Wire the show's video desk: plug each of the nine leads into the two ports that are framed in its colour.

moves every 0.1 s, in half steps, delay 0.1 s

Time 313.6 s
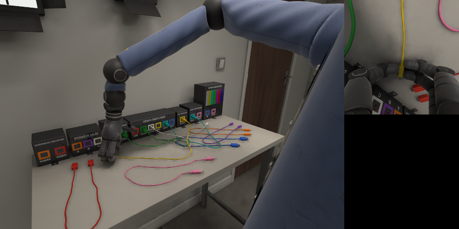C519 R437605419486599501491500400008t500484658i515515658m485514660e540465440

Ri500497502m500501499
hold
Ri500497502
hold
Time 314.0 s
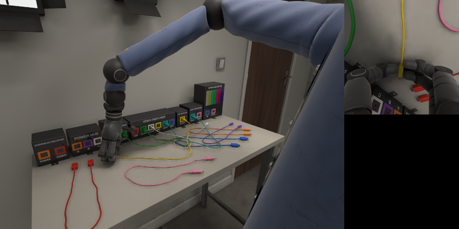C519 R437605419486599501491500400009t500482658i515511658m485514660e540465440

Ri500497502
hold
Ri500497502
Rt500505498i500499500m500497499
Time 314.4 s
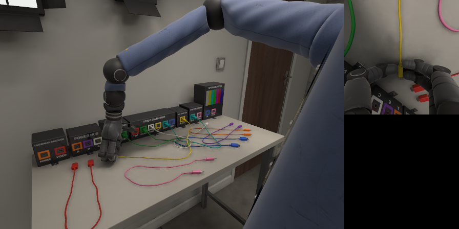C519 R437605419486599501491500400008t500481658i515509658m485514660e540465440

Rt500514493i500494497m500490495
Rt500521488i500488493m500484491
Rt500521487i500484492m500482490
hold
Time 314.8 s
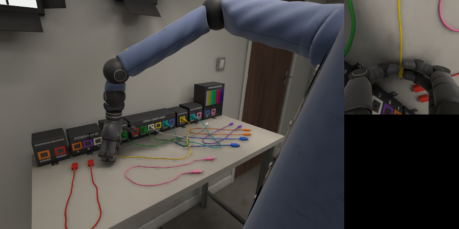C519 R437605419486599501491500400003t500485657i515508657m485513659e540465440

Rt500521486i500484491
Ri500483491m500481489
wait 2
R501492498
R501478498501500498500
R501460498500500497500t500521486i500484491
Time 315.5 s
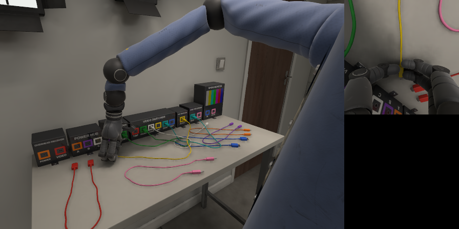C519 R437605419486599501491500400003t500485658i515508659m485513660e541464440

R500448497500500497500t500518488i500486492m500484491
R500450497500500497500t500517490i500487493m500486492
R500462497501500496500
R498478499
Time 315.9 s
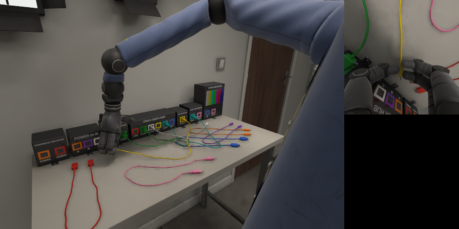C519 R437596419488599501491500400003t500485658i515508659m485512660e542459439

hold
hold
hold
R513484505500504500500e513492503
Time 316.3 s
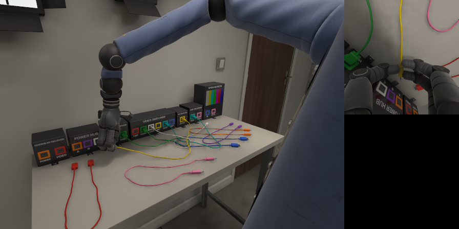C519 R437593419489599501491500400003t500485659i515508659m485512660e541457438

R530470516500512500500e532482507
R554454535500522500500e559476516
R571448548501530498500e575474518
R584450561500538497500e586478519
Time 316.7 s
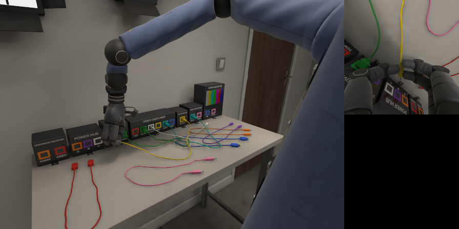C519 R443588423489599502482500402003t500485659i515508659m485512660e549453440

R592458564501542496500t500519488i500485492m500483491e588486521
R598468569501546496500t500521486i500483490m500482490e588492521
R598482569501546496500t500523483i500481488m500480488e586498519
R600498571501548496500e582510519
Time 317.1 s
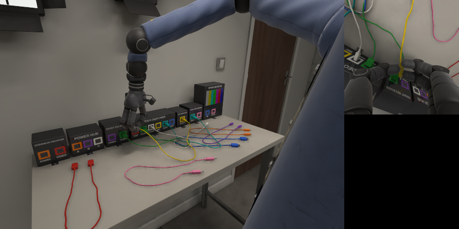C519 R462580437492600505454501411002t500485659i515508660m485512660e568449444

R598514569502546494500e572520518
R593528570502544494500e562528518
R581538569501542496500t500522484i500482489m500481488e552534518
R553546562501532496500t500520486i500484490m500482490
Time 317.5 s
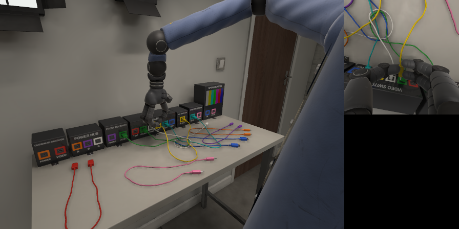C519 R483582453497600508427503432002t500485659i515508660m485512660e585452448

R525546555501520496500t500518488i500485492m500484491
R500538538501510498500
R491528524
R493512509t500521486i500483490m500482490
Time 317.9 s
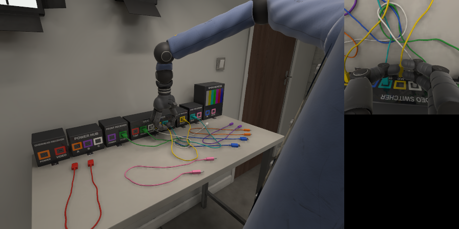C519 R490592465500600507417504445002t500485659i515508660m485512661e588459451

Rt500518488i500486491m500484491
Rm500485491
hold
R498498499
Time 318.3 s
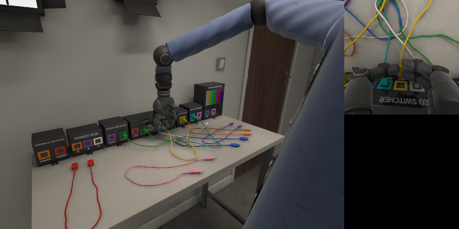C519 R490594467500600508416505445002t500485659i515508660m485512661e587460451

R495498503500502503500
R491498511499502504500
R489496514498500506500
R489496514496500505500
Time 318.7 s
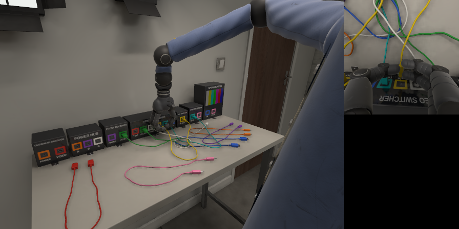C519 R489594468499600508416503446002t500485659i515508660m485512661e588461452

R487502513498502503500t500520486i500484490m500483490
R490504510t500518488i500486491m500485491
R492502507t500520486i500484490m500483490
R495500503t500522485i500482489m500481489
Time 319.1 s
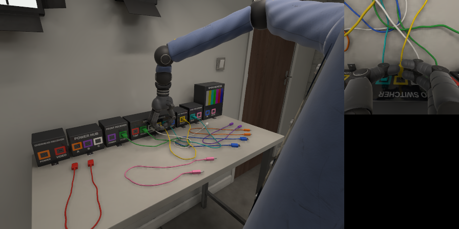C519 R486594471496600506416500446002t500485659i515508660m485512661e588463452

R495500503t500524483i500481488m500480487
hold
Rm500479487
hold
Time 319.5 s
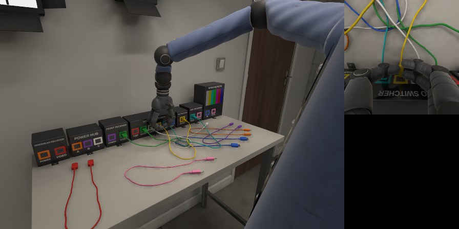C519 R486594471496600506416499446002t500485659i515508660m485512661e588463452

hold
R493500509t500525482i500480487m500478486e486500499
R488500516
R485500519
R485500519t500525481
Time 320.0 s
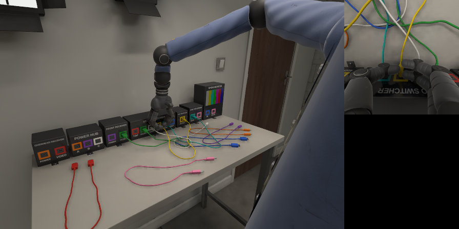C519 R485594473496600506416500446002t500485660i515508660m485512661e586462452

R485498519i500479487
R485498519
R485502519
R486504517
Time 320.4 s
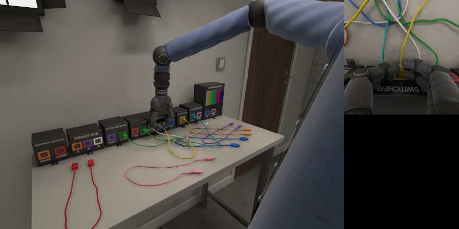C519 R484594473496600506416500445002t500485660i515508661m485512661e585463452

R491504511
R496502505
R496502502
hold
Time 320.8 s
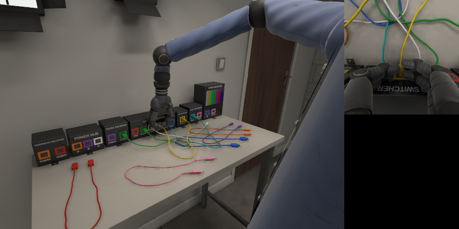C519 R484594474496600507417500445002t500485660i515508661m485512661e586463452

R495502503
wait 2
Rt500519486i500487490m500484489
Rt500506494i500500496m500497495
Rt500496498i500510499m500506498
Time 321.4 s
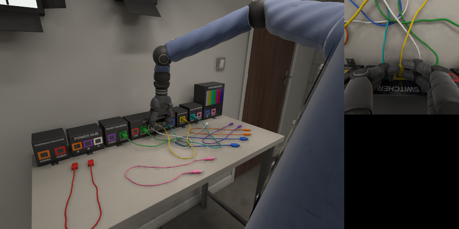C519 R484594474496600506417500445002t500485660i515508660m485512661e586463452

Rt500494499i500511500m500507499
Rt500493501i500510501m500507500
Rt500494502i500504501m500508501
Rt500494502m500509501
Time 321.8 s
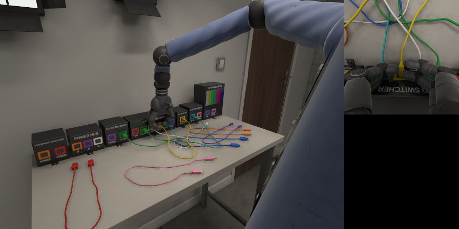C519 R485594474496600507416500445011t500483656i515519660m485513659e586463452

R494496501t500491503i500502500m500513502
R498478496t500491504m500514503
R504458482t500490504i500503500m500514503e511476493
R504448450t500493501i500505500m500514501
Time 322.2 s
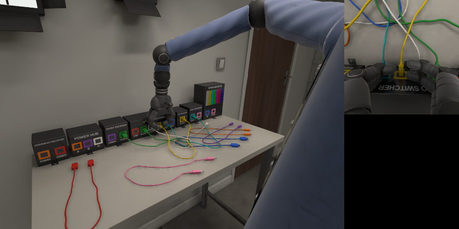C519 R485592473496600507416500446025t500475659i515521660m485523660e586462452

R497452414t500498499m500507500
R461472401500504500500t500501499m500498500
R418488403500506500500m500494499e416496490
R391500409500506500500i500501500e387500485
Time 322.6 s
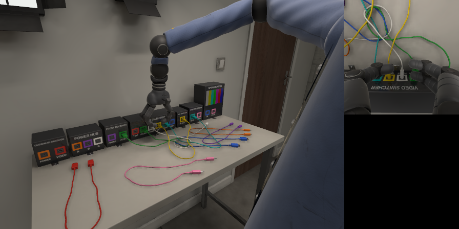C519 R480585457495600507415500447034t500471659i515525660m485530661e586456450

R385500413500506500500m500497500e385504481
R388498412502506501500e386508477
R391496412502506501500e387510472
R391496412502506501500e388514468
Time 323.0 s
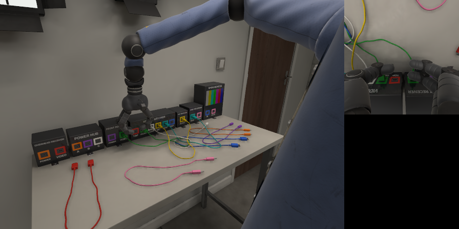C519 R456585439496600508413501452031t500472659i515526660m485526660e562456445

R389498411502506501500e386514461
R387500411502506501500e385516456
R388502412502504501500e389518451
R391506415500504503500e392520446
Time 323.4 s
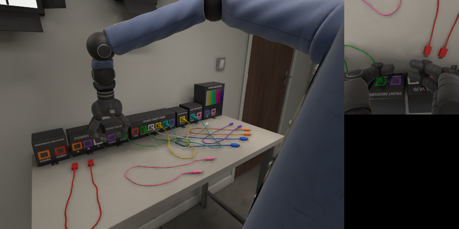C519 R433585420497600509410501456031t500472659i515526660m485526660e537457436

R396512419500506503500
R410524427502506501500
R429536442502504501500
R451536462
